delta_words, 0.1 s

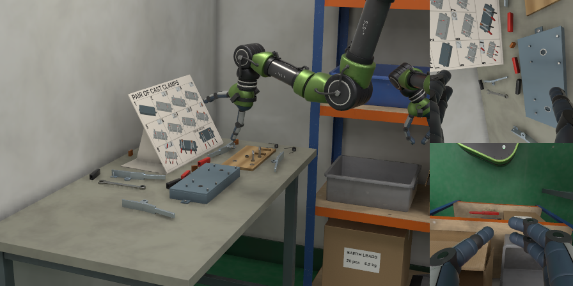R 720 659 2313, -1 100 0, -97 -1 24, 20, tips 0 -19 146, 12 18 146, -12 18 146. L 22 524 2090, -54 71 46, 53 71 -47, 126, tips 0 75 145, 12 -74 147, -12 -74 147. Base. Camera 1549, 0 28 96, 100 0 0

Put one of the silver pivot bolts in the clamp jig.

R left 3 away 1 tipaway 0 open 1t500500500i500501501m500501501 L left 3 down 2 away 1 tipaway 0 B531515515
